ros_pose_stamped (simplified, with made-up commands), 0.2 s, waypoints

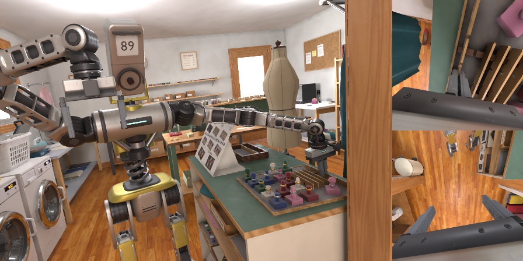R 378 -142 385, 0 0 -100, 0 100 0, 110. L 358 703 30, 4 13 -99, -24 -96 -14, 3. Base. Camera 991 -156 447, -90 41 -17, 43 90 -12
right_pose: {position: {x: 0.3777, y: -0.1416, z: 0.3854}, orientation: {x: 0.000, y: -1.000, z: 0.000, w: 0.000}}
right_gripper: {position: 0.1100}
left_pose: {position: {x: 0.3576, y: 0.7032, z: 0.0298}, orientation: {x: -0.990, y: 0.123, z: -0.010, w: 0.069}}
left_gripper: {position: 0.0033}
base: {forward: 0.0000, left: 0.0000, turn_left: 0.000}

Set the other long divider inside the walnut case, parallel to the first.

right_pose: {position: {x: 0.3778, y: -0.1415, z: 0.3854}, orientation: {x: 0.000, y: -1.000, z: 0.000, w: 0.000}}
left_pose: {position: {x: 0.3579, y: 0.7039, z: 0.0309}, orientation: {x: -0.990, y: 0.122, z: -0.011, w: 0.070}}
left_gripper: {position: 0.0000}
